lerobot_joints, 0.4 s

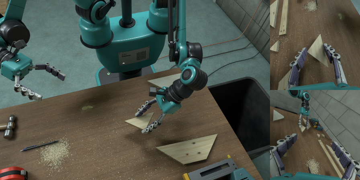R joints 56 21 136 72 104 64, 448 -373 240, 63 71 -31, 77 -54 34, 116. L joints -12 37 136 39 81 102, 568 -101 75, 3 -64 -77, -100 -5 0, 60. Torso joints 18. Camera 907 -234 803, -55 16 -82, 28 96 0
{"right_j1.pos": 55.8, "right_j2.pos": 21.0, "right_j3.pos": 136.0, "right_j4.pos": 71.7, "right_j5.pos": 103.6, "right_j6.pos": 64.4, "right_grip.pos": 100, "left_j1.pos": -12.3, "left_j2.pos": 37.1, "left_j3.pos": 135.8, "left_j4.pos": 38.9, "left_j5.pos": 80.6, "left_j6.pos": 101.5, "left_grip.pos": 52, "t1.pos": 18.4}

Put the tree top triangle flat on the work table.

{"right_j1.pos": 55.8, "right_j2.pos": 21.0, "right_j3.pos": 136.0, "right_j4.pos": 71.8, "right_j5.pos": 103.6, "right_j6.pos": 64.4, "right_grip.pos": 100, "left_j1.pos": -18.7, "left_j2.pos": 46.8, "left_j3.pos": 129.6, "left_j4.pos": 38.2, "left_j5.pos": 77.3, "left_j6.pos": 104.9, "left_grip.pos": 44, "t1.pos": 18.4}
